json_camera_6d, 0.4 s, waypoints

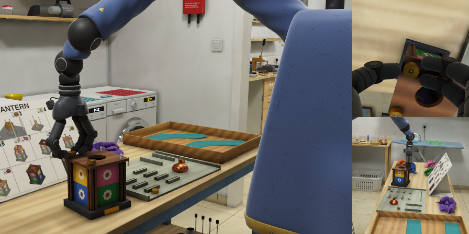R -298 111 1250, -2 98 19, 54 -15 83, 29, tips 0 -26 158, 15 25 160, -15 25 160. Camera 506, 2 -98 -19
{"arm": {"position": [-0.298, 0.111, 1.250], "rotation": [-0.844, -0.115, 0.524, 0.536, -0.151, 0.831], "gripper": 0.029, "thumb": [0.000, -0.026, 0.158], "index": [0.015, 0.025, 0.160], "middle": [-0.015, 0.025, 0.160]}}

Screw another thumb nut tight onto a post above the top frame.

{"arm": {"position": [-0.297, 0.110, 1.250], "rotation": [-0.952, 0.035, -0.305, -0.306, -0.185, 0.934], "gripper": 0.029, "thumb": [0.000, -0.027, 0.158], "index": [0.015, 0.025, 0.161], "middle": [-0.015, 0.025, 0.160]}}
